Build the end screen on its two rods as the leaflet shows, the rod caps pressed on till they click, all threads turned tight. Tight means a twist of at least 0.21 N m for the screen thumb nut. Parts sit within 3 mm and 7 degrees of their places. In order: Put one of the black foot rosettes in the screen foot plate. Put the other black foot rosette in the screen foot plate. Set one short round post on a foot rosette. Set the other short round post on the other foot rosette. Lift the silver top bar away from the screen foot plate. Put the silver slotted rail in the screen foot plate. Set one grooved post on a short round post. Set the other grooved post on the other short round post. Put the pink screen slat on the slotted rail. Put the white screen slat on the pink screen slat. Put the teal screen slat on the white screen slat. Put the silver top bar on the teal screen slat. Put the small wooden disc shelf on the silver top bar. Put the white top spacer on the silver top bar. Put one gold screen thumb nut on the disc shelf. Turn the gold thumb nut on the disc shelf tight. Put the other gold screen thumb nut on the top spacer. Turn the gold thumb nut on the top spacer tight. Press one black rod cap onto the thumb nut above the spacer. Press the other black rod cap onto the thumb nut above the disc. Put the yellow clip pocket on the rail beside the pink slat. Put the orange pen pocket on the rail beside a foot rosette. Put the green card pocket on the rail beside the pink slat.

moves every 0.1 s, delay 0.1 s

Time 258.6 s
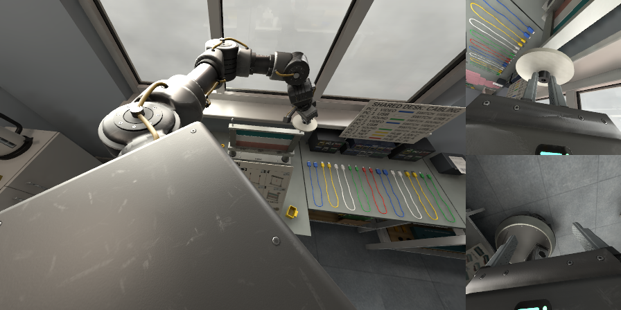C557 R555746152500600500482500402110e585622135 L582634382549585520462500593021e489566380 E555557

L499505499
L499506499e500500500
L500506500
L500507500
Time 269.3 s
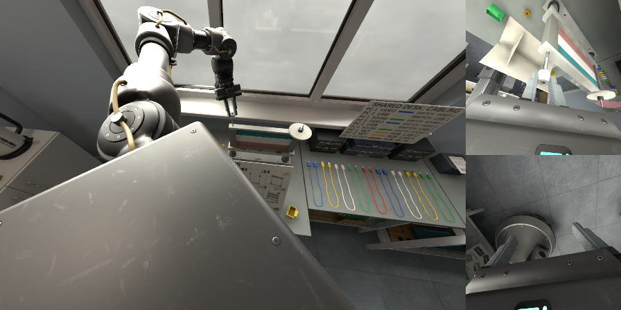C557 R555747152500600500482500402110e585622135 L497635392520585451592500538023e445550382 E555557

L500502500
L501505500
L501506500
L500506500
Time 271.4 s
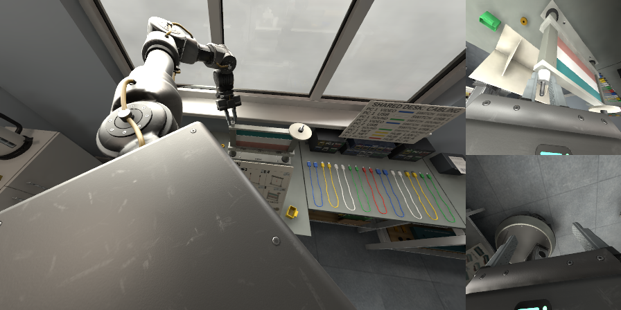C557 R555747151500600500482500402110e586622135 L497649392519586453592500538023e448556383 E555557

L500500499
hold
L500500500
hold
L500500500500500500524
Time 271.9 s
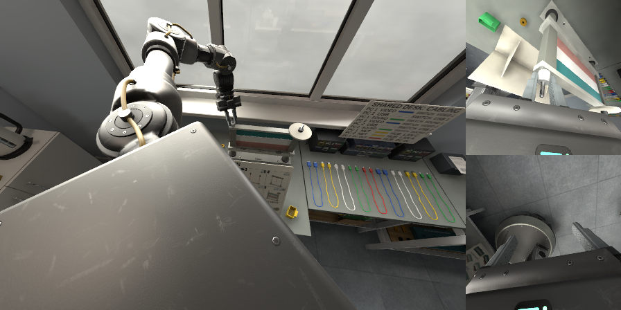C557 R555747152500600500482500402110e585622135 L497649391519587454592500538023e447556383 E555557

hold
hold
hold
hold
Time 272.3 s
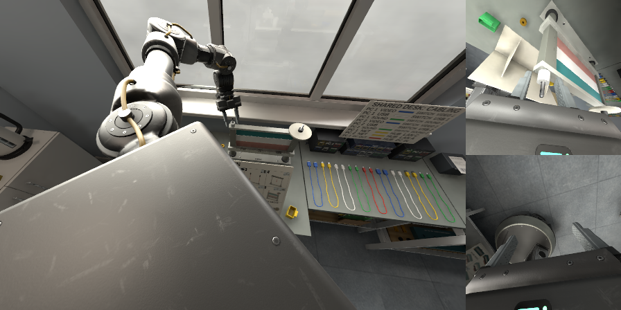C557 R555747151500600500482500402110e585622135 L497649391519587454592500538047e447556382 E555557

hold
L500497502
L498491505
L492486509501499501500
L482485513503497502500
L472495514505494502500
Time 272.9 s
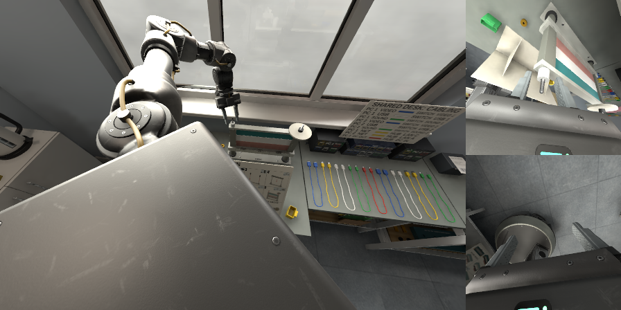C557 R555747151500600500482499402110e585622135 L496646393519587455592500539047e447555382 E555557

L462512510506492503500
L459528503507491504500
L463538497508491504500
L471545491508491505500
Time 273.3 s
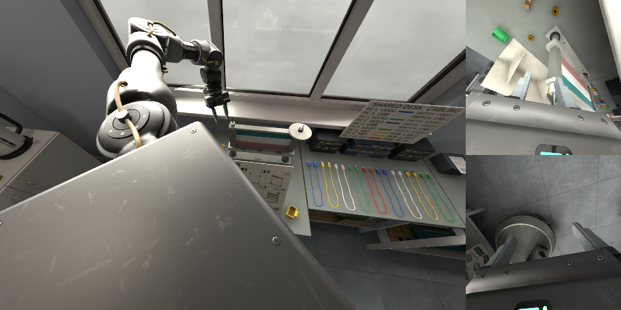C557 R555746151500600500482500402110e586622135 L480652398519592466587500550047e431557378 E555557

L480548485509490506500
L489549481509489506500
L495548478508489506500
L500549476508490506500
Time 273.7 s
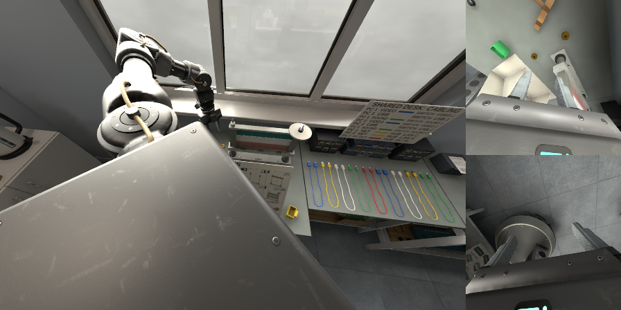C557 R555746152500600500482500402110e586622135 L473670392516596478580501560047e427561376 E555557

L505548475508490507500
L508547474507490507500
L509545473507491506500
L508543474506492506500
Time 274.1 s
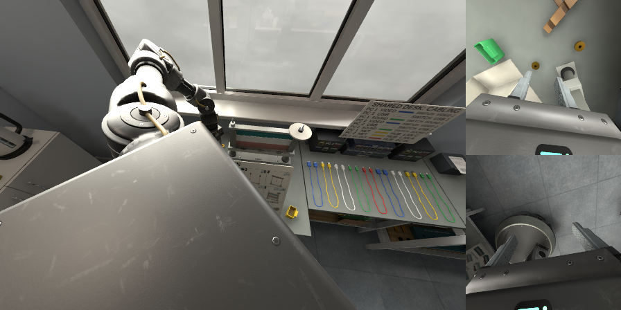C557 R555746151500600500482500402110e586622135 L474690382508599491570501572047e435569378 E555557

L506540478505493506500
L504533485504494504500
L501524492503496502500
L499514498
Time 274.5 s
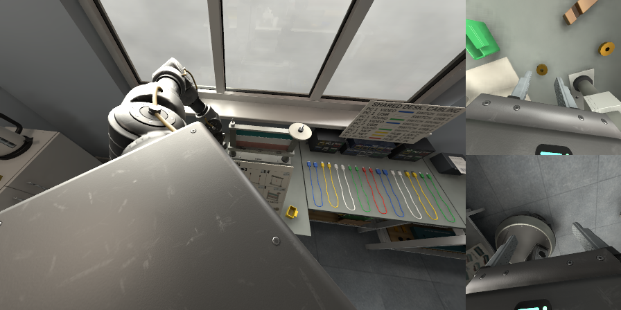C557 R555747151500600500482500402110e585622135 L476709372501600499561500579047e448584378 E555557

L500505500500500501500
hold
L501499500500500500500
hold
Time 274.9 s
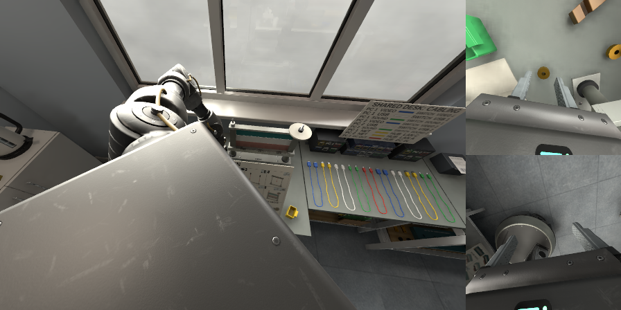C557 R555747151500600500482500402110e586622135 L477711372500600500560500580047e449585378 E555557

L500502500
L500506500
L500510500
L500514500
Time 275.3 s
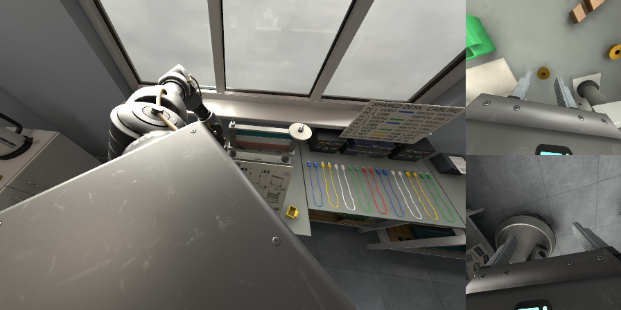C557 R555747152500600500482500402110e586622135 L477712372500600500560500580047e450586378 E555557

L500514499
L500512500
L499507500
L500503500
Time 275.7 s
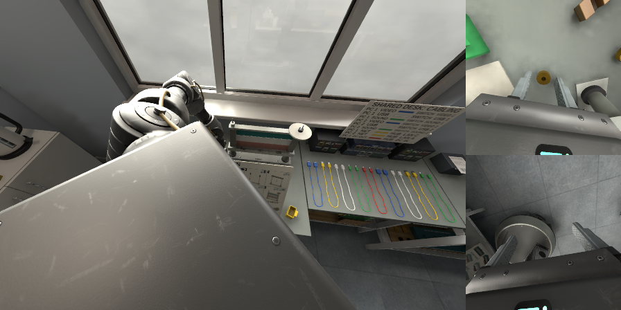C557 R555747151500600500482500402110e585622135 L476718372500600500560500580047e452590376 E555557

hold
hold
L500500500500500500460
L500500500500500500460
L500500500500500500460
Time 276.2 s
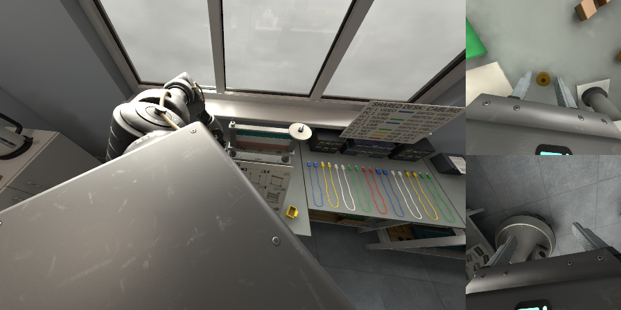C557 R555747152500600500482500402110e585622135 L477718372500600500560500580047e452591376 E555557

L500500500500500500466
hold
hold
L500499500
L500493499
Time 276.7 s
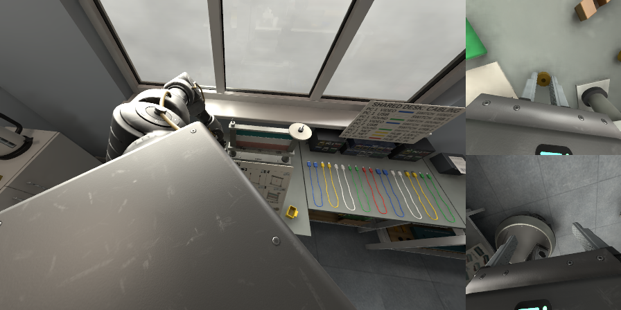C557 R555747152500600500482500402110e585622135 L477718372500600500560500580025e452591376 E555557

L501486498500498500500
L507477493500495500500
L514469488500493500500
L522463485500490500500e501480507
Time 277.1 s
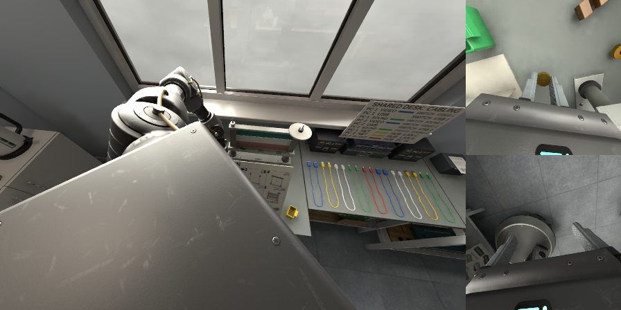C557 R555746151500600500482499402110e586622135 L479711370500600500556500583025e450587377 E555557

L529460485500488500500
L534460488500487501500
L536461493500486501500
L537462497499485500500
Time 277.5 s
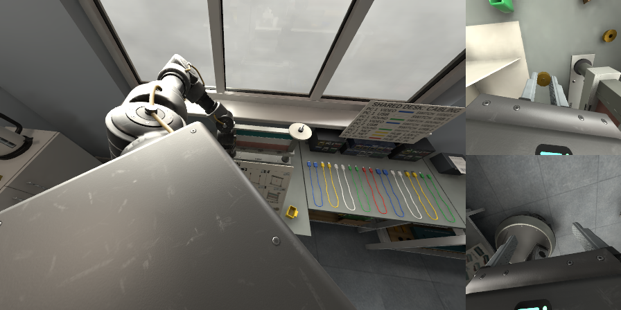C557 R555746152500600500482500402110e585622135 L491694364500600500541500591025e451579380 E555557

L539462499499485500500
L539463501500485500500
L540464503500485501500e531484504
L541465504500484501500e532484503
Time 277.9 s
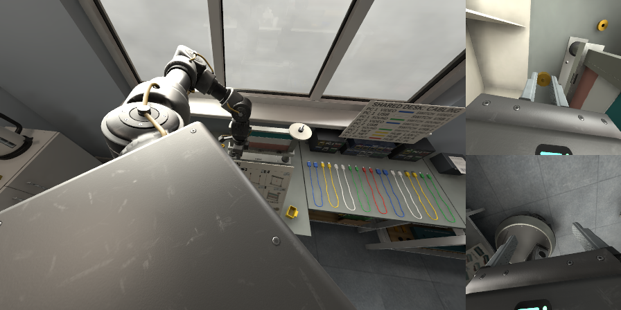C557 R555746151500600500482500402110e586622135 L507678364500600500520500598025e460573382 E555557

L543465506500484500500e532482502
L542467506500484500500
L543468508500484500500
L543468509500484500500
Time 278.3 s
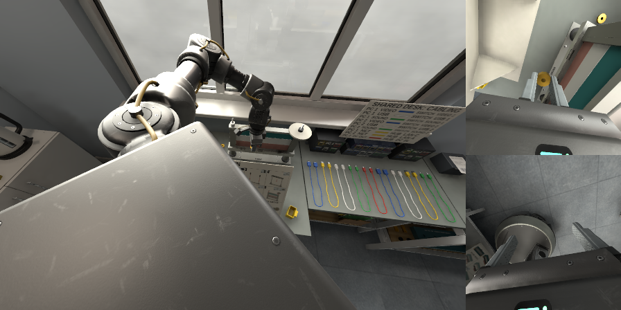C557 R555746151500600500482500402110e585622135 L525664366500600500496500600025e473566383 E555557

L543469510500484500500
L544470510500484500500
L545472510500485500500e540475491
L546472511500485500500e543467487
